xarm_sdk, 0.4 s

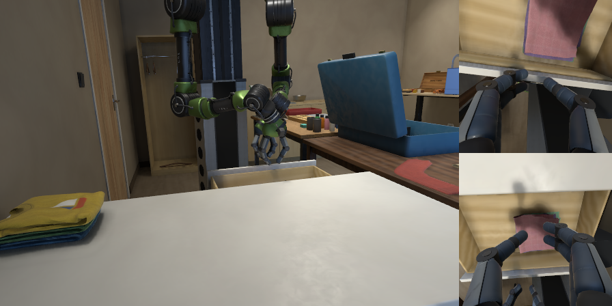R 370 -31 865, -1 -5 -100, -22 -97 5, 24, tips 0 -21 146, 12 20 147, -12 20 146. L 166 69 831, 7 -7 -99, -21 -98 6, 25, tips 0 22 145, 12 -20 147, -12 -20 146. Base. Camera 1216 -645 1149, -86 44 -24, 47 88 -4
right.set_servo_cartesian([370.4, -31.4, 864.5, 177.0, 0.2, -12.7])
right.set_gripper_position(163)
right.move_thumb(0.0, -21.2, 145.6)
right.move_index(11.5, 20.3, 147.1)
right.move_middle(-11.5, 19.9, 146.2)
left.set_servo_cartesian([165.7, 68.7, 830.6, 176.7, -5.1, -11.9])
left.set_gripper_position(166)
left.move_thumb(0.0, 21.5, 145.0)
left.move_index(11.5, -20.2, 146.6)
left.move_middle(-11.5, -20.1, 146.4)
base.move(0.0, 0.0, 0.0)

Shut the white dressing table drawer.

right.set_servo_cartesian([392.2, -99.7, 887.1, 179.6, -1.9, -12.1])
right.set_gripper_position(165)
right.move_thumb(0.0, -21.7, 145.9)
right.move_index(11.5, 20.1, 146.8)
right.move_middle(-11.5, 20.2, 146.2)
left.set_servo_cartesian([126.5, 58.4, 823.1, 180.0, -4.0, -13.9])
left.set_gripper_position(168)
left.move_thumb(0.0, 21.4, 145.6)
left.move_middle(-11.5, -20.5, 146.8)
base.move(-0.1, 0.1, 0.0)
